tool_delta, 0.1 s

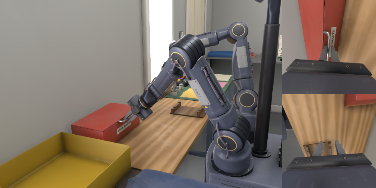R 144 378 1382, -12 99 7, -88 -14 45, 40. L -79 460 1157, -63 71 32, 62 71 -33, 13. Camera 560, -1 28 96, 100 4 0

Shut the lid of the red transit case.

R500500500 L500502500500500500499
